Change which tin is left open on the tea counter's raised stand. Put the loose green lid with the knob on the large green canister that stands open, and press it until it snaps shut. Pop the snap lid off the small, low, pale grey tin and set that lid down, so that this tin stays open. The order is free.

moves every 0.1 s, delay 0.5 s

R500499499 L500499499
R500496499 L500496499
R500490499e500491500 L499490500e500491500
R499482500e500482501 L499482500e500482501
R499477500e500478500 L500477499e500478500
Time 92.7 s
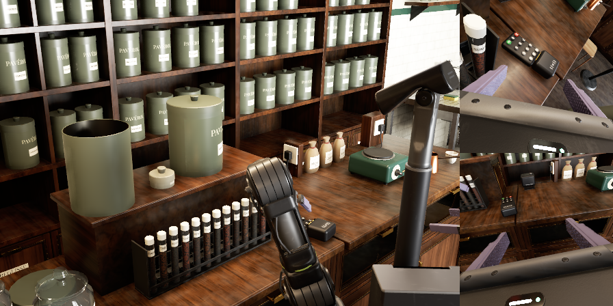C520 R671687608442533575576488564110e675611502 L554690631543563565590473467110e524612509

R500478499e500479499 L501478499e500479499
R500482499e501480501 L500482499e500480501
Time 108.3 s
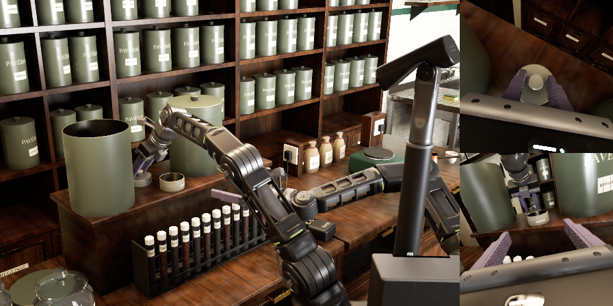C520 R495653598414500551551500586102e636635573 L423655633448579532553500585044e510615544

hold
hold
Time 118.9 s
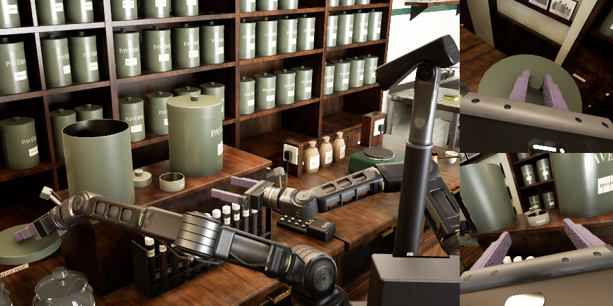C520 R495652598414500551551500586102e636634573 L354668557417547530534500594028e484635493

L518445483500496500500e511485507
L521445483500497501500e511485507
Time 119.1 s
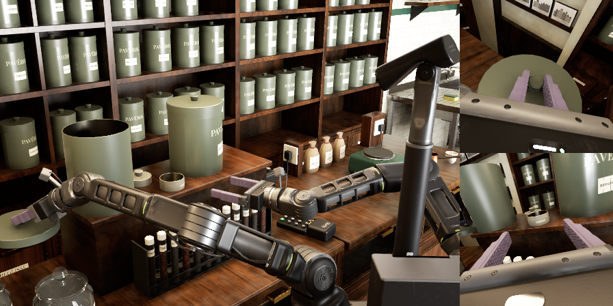C520 R495652598414500551551500586102e636634573 L356655555416547527531500595028e486631494

L524446485500497501500e512486508
L526448487e511486510
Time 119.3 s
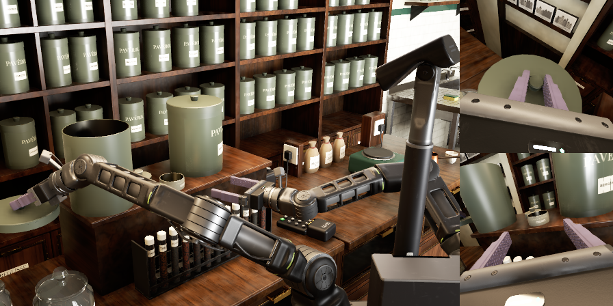C520 R495652598414500551551500586102e636634573 L358642552416547525529500596028e489627495

L527454493
L525461499
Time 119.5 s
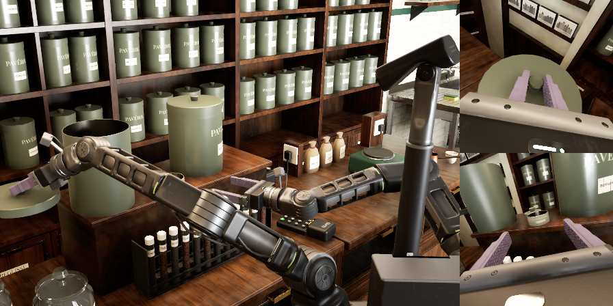C520 R495652598414500551551500586102e636634573 L361630548415547523526500597028e491624496

L520472502
L514482504500500501500
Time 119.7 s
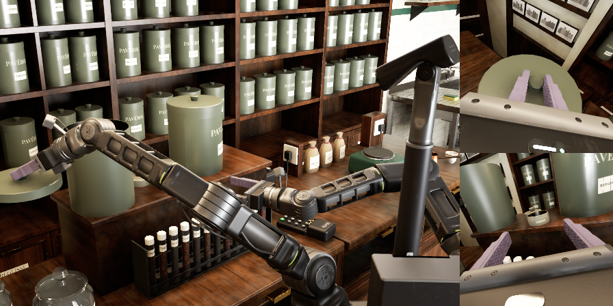C520 R495653598414500551551500586102e636634573 L366618544414547521524500597028e494620498

L507491503
L503497500
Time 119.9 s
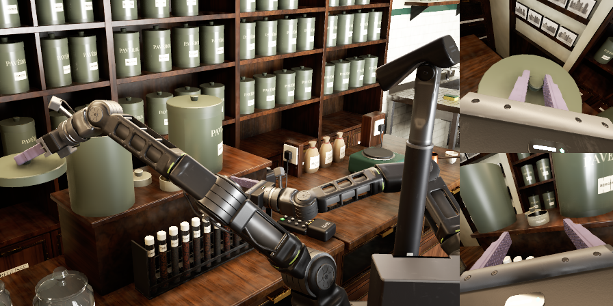C520 R495652598414500551551500586102e636634573 L371606542414547520522500598028e497617500

hold
hold
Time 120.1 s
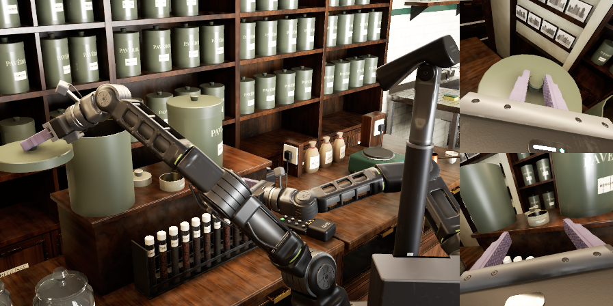C520 R495652598414500551551500586102e636634573 L377597541414547520522500598028e499614502

L508494505501502500500
L514488512501503500500
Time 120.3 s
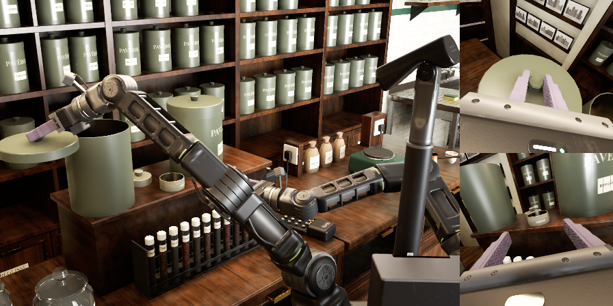C520 R495652598414500551551500586102e636634573 L380593543414546519522500598028e501613504

L518486521500503500500
L520487530500505500500
L520492536500506500500
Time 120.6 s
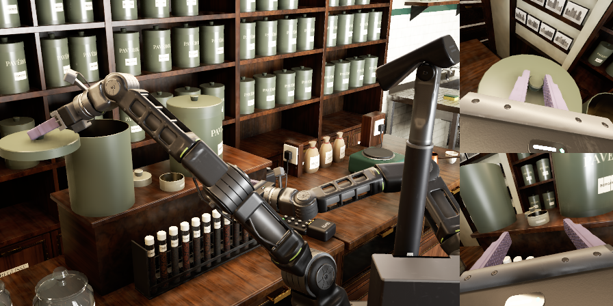C520 R495652598414500551551500586102e636634573 L380593543414546520522500598028e501613504

L519496538500506500500
L518499539500507500500
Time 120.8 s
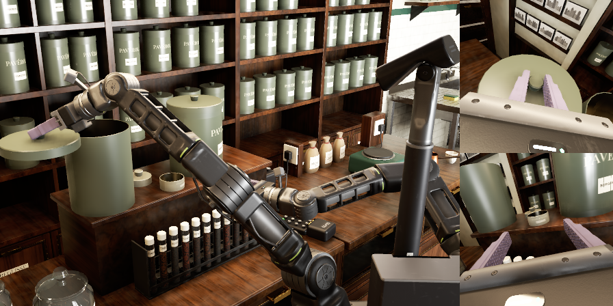C520 R495652598414500551551500586102e636634573 L381592544414546521523499597028e501613504

L517501539500507500500
L516503539500507500500e503498508
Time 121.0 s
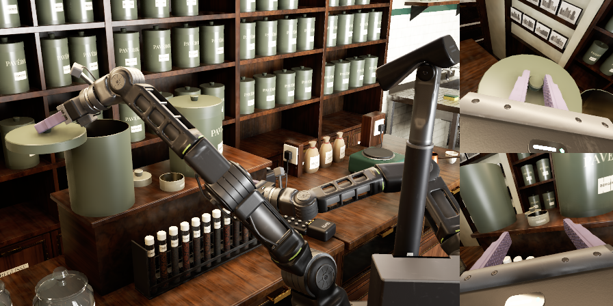C520 R495652598414500551551500586102e636634573 L384589548414546523526499597028e502612506

L516505537500506500500e503498508
L515505531500505500500
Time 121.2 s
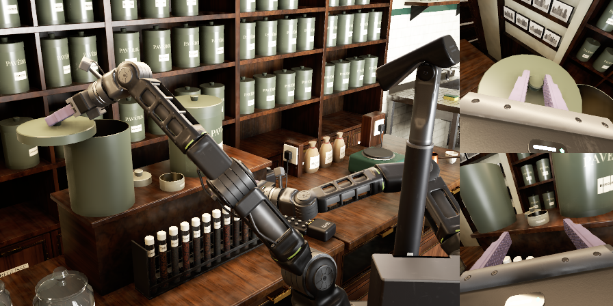C520 R495652598414500551551500586102e636634573 L389587557416546527530499595028e503611508

L511505525501505500500
L509504520501504500500
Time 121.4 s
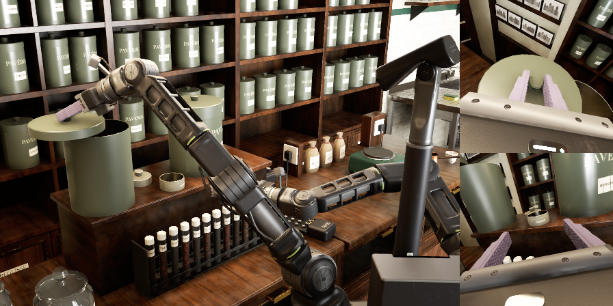C520 R495652598414500551551500586102e636634573 L392587566417547531535500594028e503610510

L508504516500503500500
L508503514500503500500
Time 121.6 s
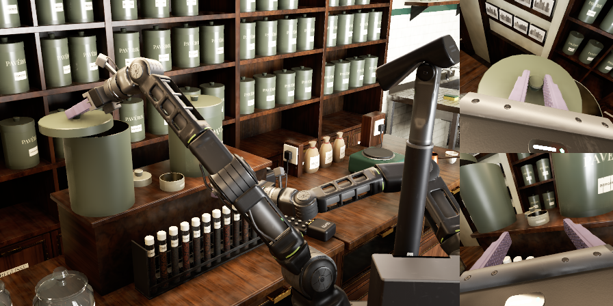C520 R495652598414500551551500586102e636634573 L396588575419547535540500592028e504610512

L507503512
L504503506500501500500
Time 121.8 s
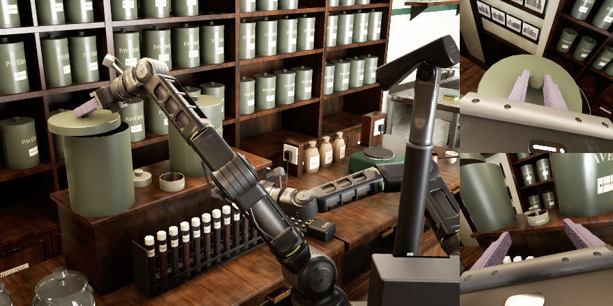C520 R495653598414500551551500586102e636634573 L399589582420547538543500590028e504610513

L502503501
L502504498
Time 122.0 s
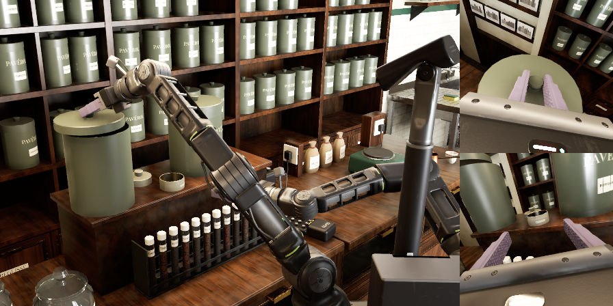C520 R495652598414500551551500586102e636634573 L400591587421547541546499589028e504610514

L502506498
L502507498
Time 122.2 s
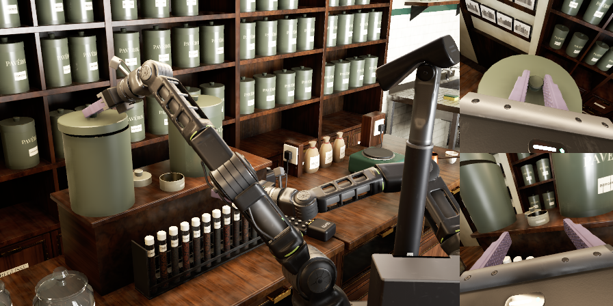C520 R495652598414500551551500586102e636634573 L402592591422547542548500588028e504610514

L502507498
L502505498
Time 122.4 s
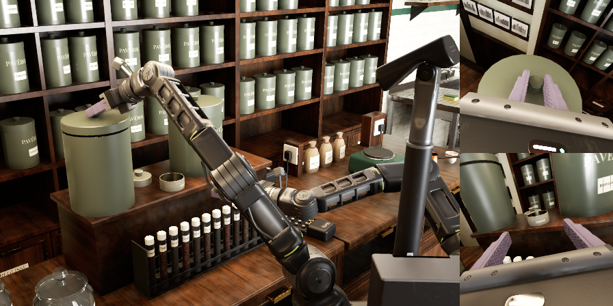C520 R495652598414500551551500586102e636634573 L403593593423547543548500588028e504610515

L502503498
hold
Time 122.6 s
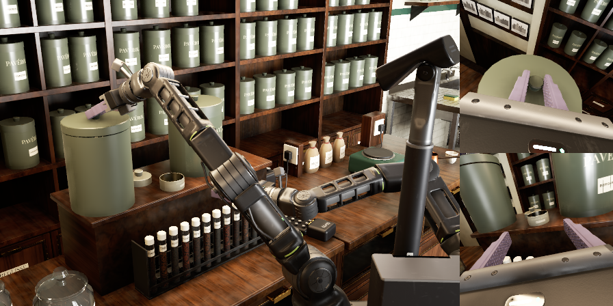C520 R495652598414500551551500586102e636634573 L403594593423547543548500588028e504610514

hold
hold
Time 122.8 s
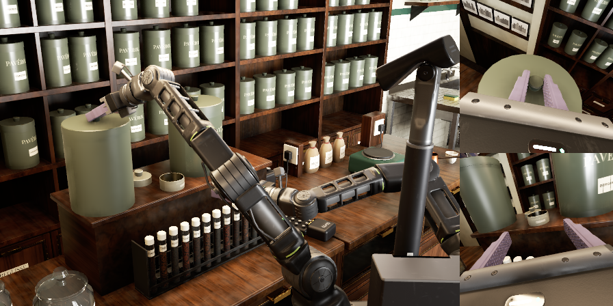C520 R495652598414500551551500586102e636634573 L403596593423547543548500588028e504610512

hold
hold
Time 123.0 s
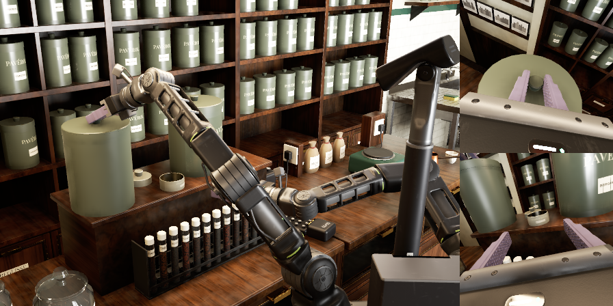C520 R495652598414500551551500586102e636634573 L403597593423547543548500588028e504610511

L502498497
hold
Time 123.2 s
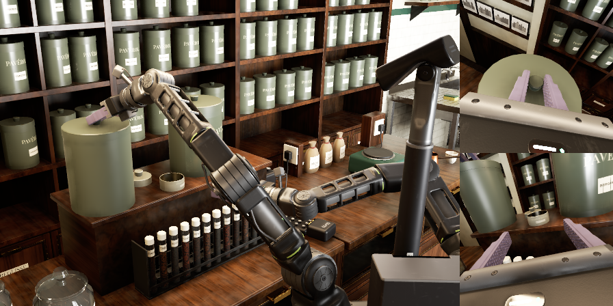C520 R495652598414500551551500586102e636634573 L403598593423547543548500588028e504610510

hold
L501502498
L501506498
L502508498
L501511498
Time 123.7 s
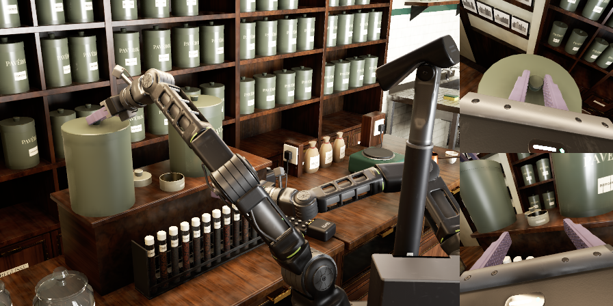C520 R495652598414500551551500586102e636634573 L403598593423547543548500587028e504610510

L501515498
L501518498
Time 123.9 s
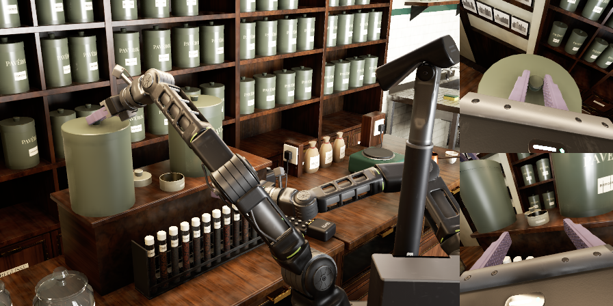C520 R495652598414500551551500586102e636634573 L403598593423547543548500587028e504610510

L500521498
L500523498
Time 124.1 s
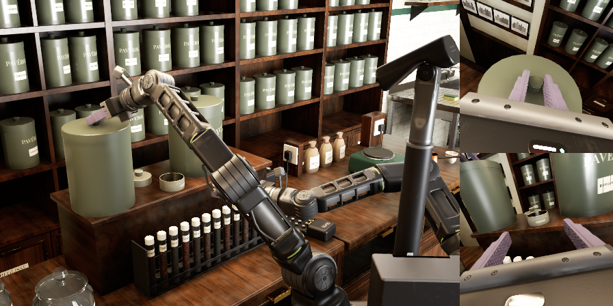C520 R495652598414500551551500586102e636634573 L403598593422546543549500587028e504610509

L500522498
hold
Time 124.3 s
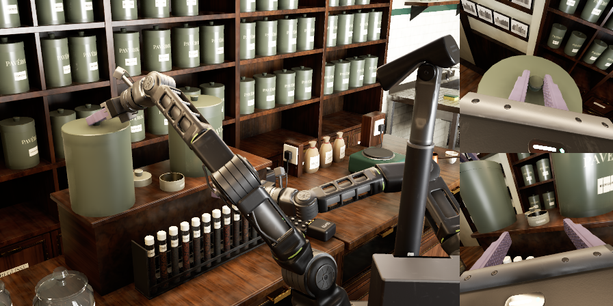C520 R495652598414500551551500586102e636634573 L403598593422544544549500587028e505609508

hold
L501516498
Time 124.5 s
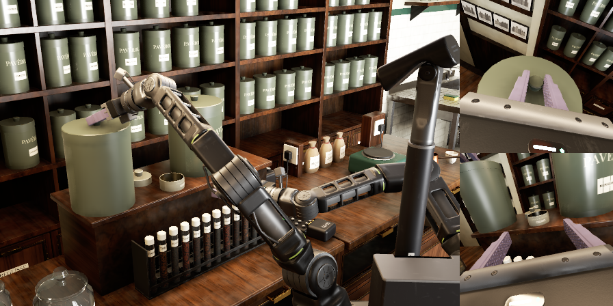C520 R495652598414500551551500586102e636634573 L403598593421543544549500587028e505609507

L502511498
L502505497
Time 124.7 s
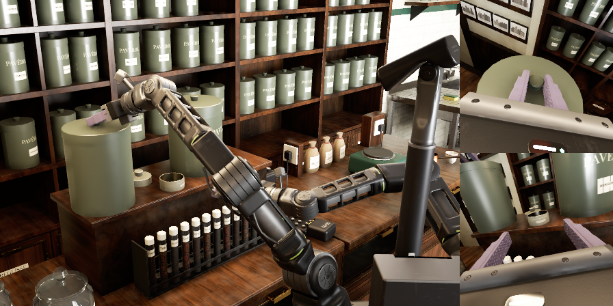C520 R495652598414500551551500586102e636635573 L403599593421542545549500587028e505610506

L503501497498499496527
L503499497
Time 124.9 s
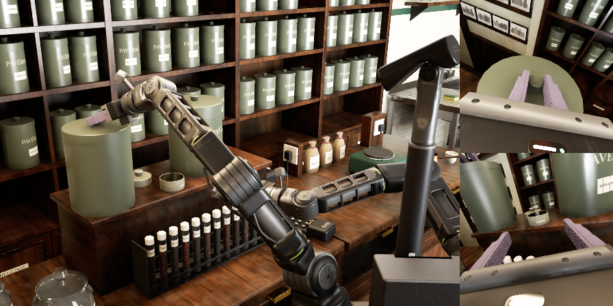C520 R495652597414500551551500586102e636635573 L403599593421542545549500587028e505610506

Le503497506
hold
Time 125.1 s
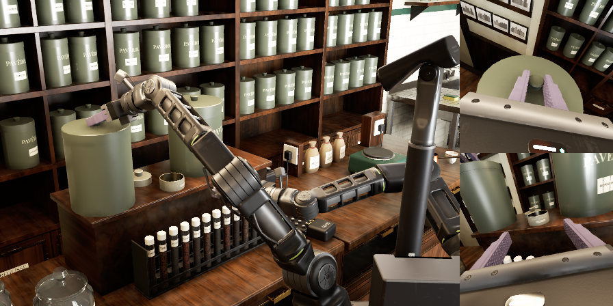C520 R495652598414500551551500586102e636635573 L403599593421543545549500587028e505610506

L503500497
hold
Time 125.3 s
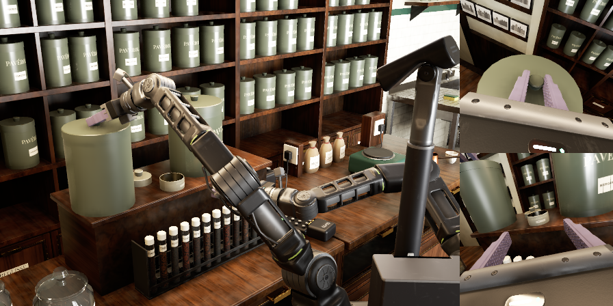C520 R495653598414500551551500586102e636635573 L403599593422545544549499587028e504610507

hold
hold
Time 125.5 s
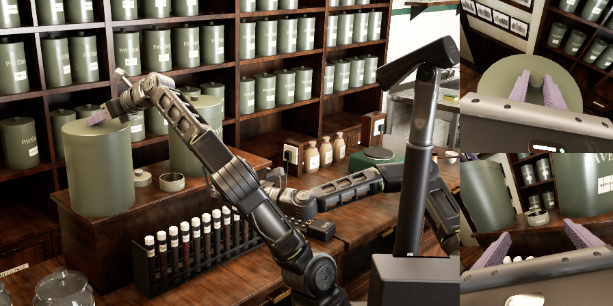C520 R495652598414500551551500586102e636635573 L403599593422545544549499587028e505610508

L502499498
L508497495
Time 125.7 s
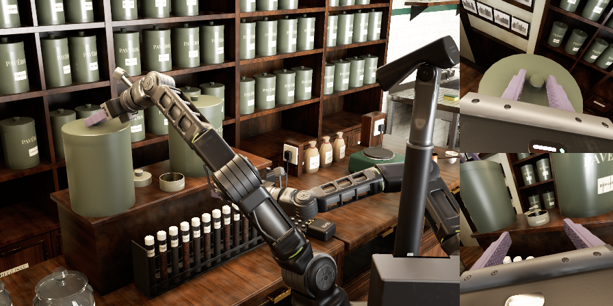C520 R495652598414500551551500586102e636635573 L403599592422546543548500588046e505609509

L515494491
L522492486
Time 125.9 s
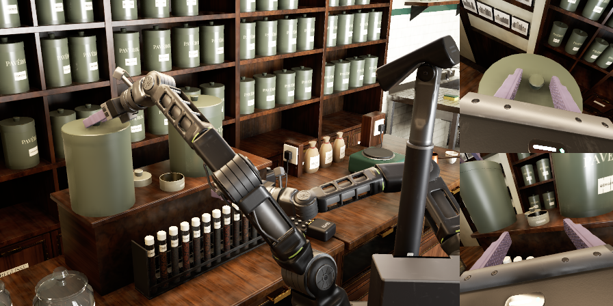C520 R495652598414500551551500586102e636634573 L403599592423546543548500588055e505609509

L528492484
L533494481500500499500
L537496479
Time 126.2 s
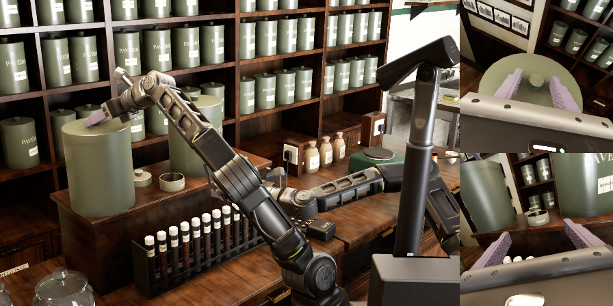C520 R495652598414500551551500586102e636634573 L403599592423547543548500588055e506609509

L540498478
L542500477500500500500e508506467
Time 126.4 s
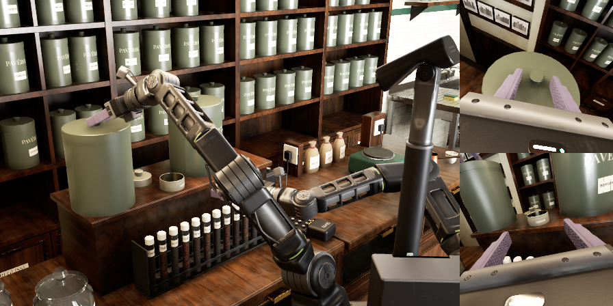C520 R495652598414500551551500586102e636634573 L407597590423546543548499588055e507608506

L539501478e515502470
L534501481e520499476
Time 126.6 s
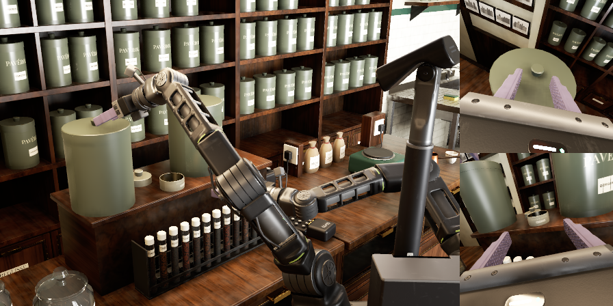C520 R495652598414500551551500586102e636634573 L414596587423546543548499588055e508609500

L525501486e519498484
L517501491e515497491
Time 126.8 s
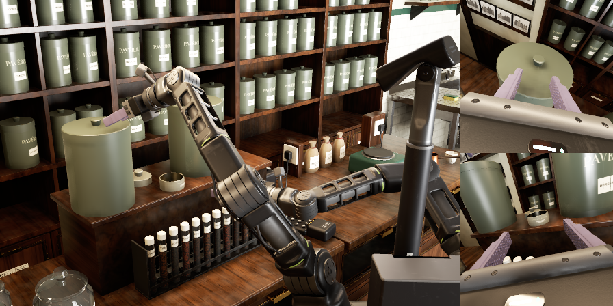C520 R495652598414500551551500586102e636635573 L422595582423547543548499588055e508610493

L509501496e508498496
hold
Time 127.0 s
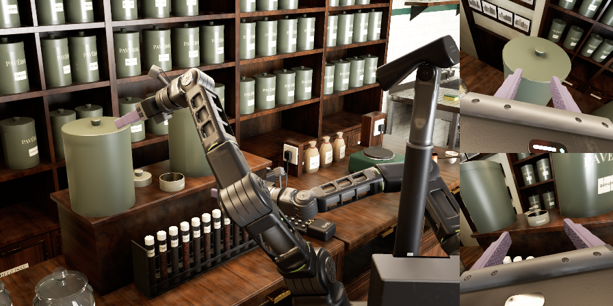C520 R495652598414500551551500586102e636634573 L431595577422546543548499588055e510611485

hold
L501499499
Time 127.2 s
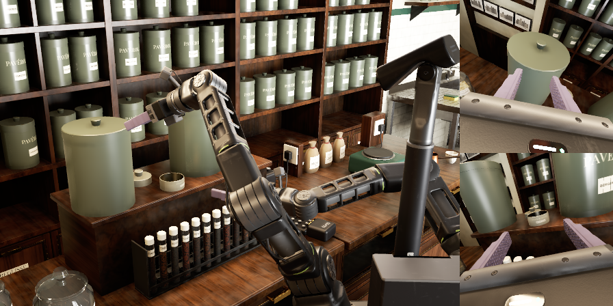C520 R495652598414500551551500586102e636634573 L437595573422546543548499588055e515611479

hold
hold
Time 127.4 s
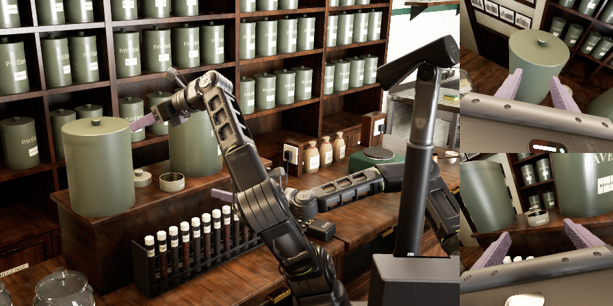C520 R495652598414500551551500586102e636634573 L440596572423546543548499588055e518611477

L501500500
hold
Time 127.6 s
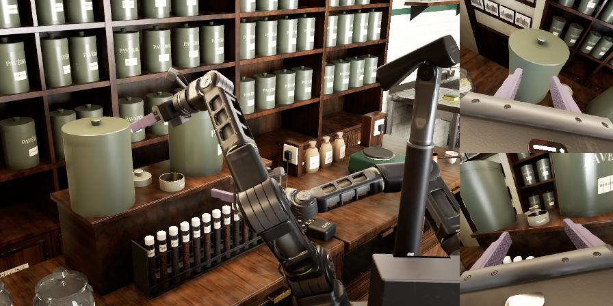C520 R495652598414500551551500586102e636634573 L440596572423547543548499588055e519610476

hold
hold
hold
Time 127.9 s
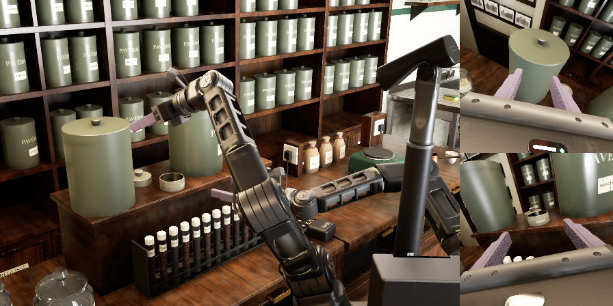C520 R495652598414500551551500586102e636634573 L440596572423547543548499588055e519610476

hold
hold
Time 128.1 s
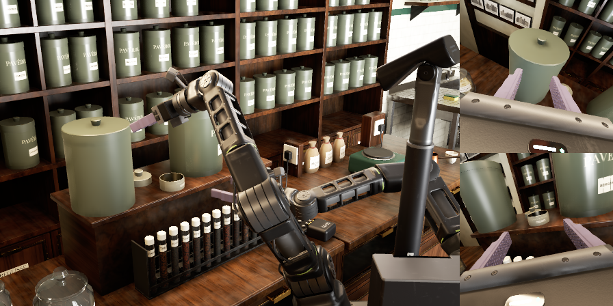C520 R495652598414500551551500586102e636634573 L440596572423547543548499588055e519610477

hold
hold
